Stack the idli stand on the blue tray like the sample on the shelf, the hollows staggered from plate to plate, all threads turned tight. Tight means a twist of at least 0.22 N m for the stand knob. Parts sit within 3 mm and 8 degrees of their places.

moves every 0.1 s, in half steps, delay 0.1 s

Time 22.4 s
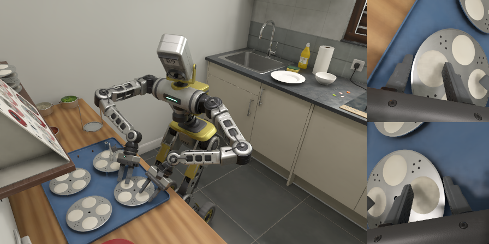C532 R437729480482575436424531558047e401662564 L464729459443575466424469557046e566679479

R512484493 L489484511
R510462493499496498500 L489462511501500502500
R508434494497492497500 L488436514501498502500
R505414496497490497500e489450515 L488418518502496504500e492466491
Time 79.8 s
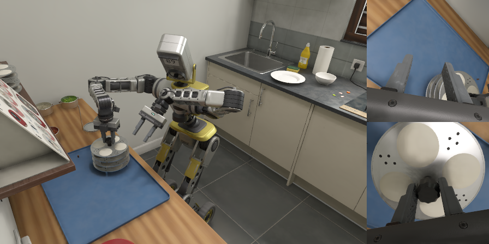C532 R415699518500600500594500466032e388654584 L457669486448567447416469544046e551621487

R500504500500620500500
R500506500500620500500
R500508500500620500500e501490502
R500508500500620500500
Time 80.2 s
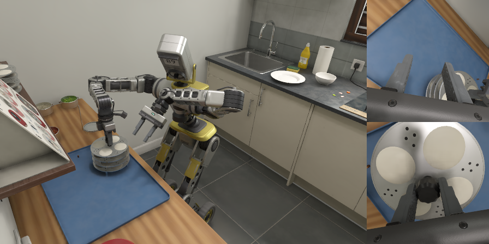C532 R415699518500600500532500405032e388652584 L457669487448567447416469544046e551621487

R500508500500620500500
R500508500498620501500
R500508500498620501500
R500508500500620500500
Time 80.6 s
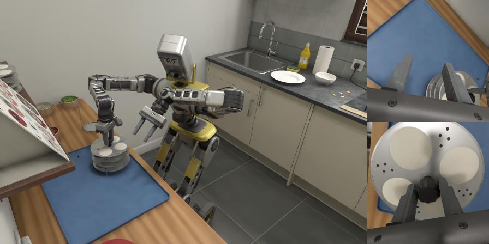C532 R415699518500600500446500416032e388651584 L457669486448567447416469544046e551621487

R500508500500618500500
R500508500498618501500e501490502
R500510500498620501500e501488502
R500510500500620500500e501490502
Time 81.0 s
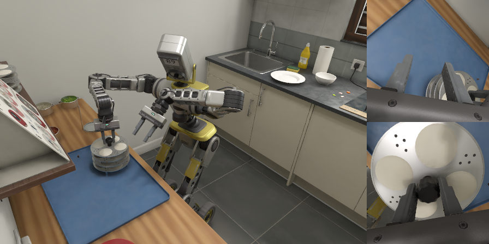C532 R415699518500600500401500489032e388649584 L457669486448567447416469544046e551621487

R500510500500620500500
R500510500500620500500
R500510500500620500500
R500510500500620500500
